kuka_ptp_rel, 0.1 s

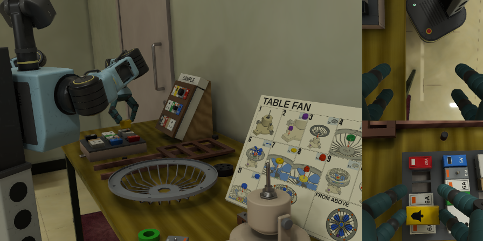R joints 104 -8 -107 56 114 -111 -87, 446 -3 118, -26 -40 -88, -85 53 1, 36, tips 19 -26 131, 19 26 131, -19 28 131, -19 -28 131. L joints 131 94 -114 134 116 -101 16, 294 287 150, -13 -23 -97, -87 50 0, 78, tips 19 47 131, 19 -47 131, -19 -47 131, -19 47 131. Torso joints 598. Base. Camera -726 -1148 481, 78 58 -23, 59 -81 -6

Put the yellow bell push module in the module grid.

R: PTP_REL {A1 0.00, A2 -0.07, A3 0.00, A4 -0.06, A5 0.00, A6 -0.02, A7 0.02}
R: GRIP(36.2)
L: PTP_REL {A1 0.00, A2 0.09, A3 0.01, A4 0.00, A5 -0.02, A6 -0.04, A7 -0.07}
L: GRIP(78.4)
